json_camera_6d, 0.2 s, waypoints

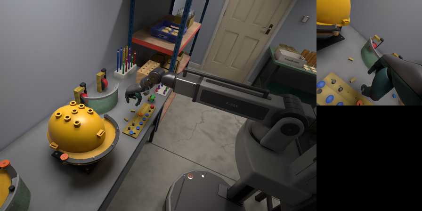R -143 -16 964, -14 76 64, -94 -31 16, 17, tips 15 22 122, 15 72 123, 6 36 86, -9 31 78, -18 32 70. Base. Camera 782, 18 -74 -65
{"arm": {"position": [-0.143, -0.016, 0.964], "rotation": [-0.319, 0.575, -0.753, -0.937, -0.312, 0.159], "gripper": 0.017, "thumb": [0.015, 0.022, 0.122], "index": [0.015, 0.072, 0.123], "middle": [0.006, 0.036, 0.086], "ring": [-0.009, 0.031, 0.078], "little": [-0.018, 0.032, 0.070]}, "base": [0.000, 0.000, 0.000]}

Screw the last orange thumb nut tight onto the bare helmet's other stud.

{"arm": {"position": [-0.123, 0.004, 1.012], "rotation": [-0.362, 0.568, -0.740, -0.921, -0.343, 0.187], "gripper": 0.017, "thumb": [0.015, 0.021, 0.122], "index": [0.015, 0.072, 0.123], "middle": [0.006, 0.036, 0.086], "ring": [-0.009, 0.031, 0.078], "little": [-0.018, 0.033, 0.071]}, "base": [0.000, 0.000, 0.000]}
